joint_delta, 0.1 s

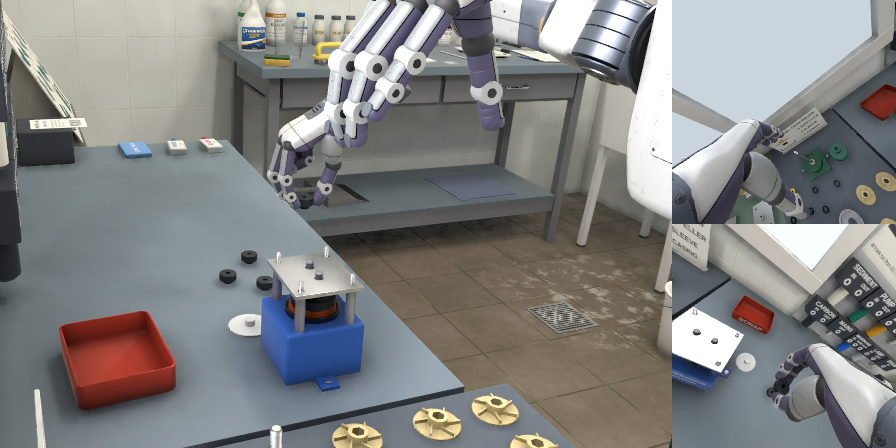R joints 113 79 -122 130 -127 64 -110, 472 -325 163, 0 0 -100, 99 -15 0, 17, tips 15 33 124, 24 64 125, 6 65 125, -10 43 56, -22 42 51. L joints 103 35 -73 101 71 -96 62, 572 116 391, 0 0 -100, -100 0 0, 96, tips 15 12 123, 21 -106 124, 4 -106 125, -13 -107 122, -28 -104 102. Torso joints 741. Base. Camera 819 528 505, -39 -84 -38, -92 39 6

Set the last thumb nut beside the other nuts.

R474543496477462519541485t502515495i499493498m500494498r500500500l501500500 L500500500499500500500500 B500500500
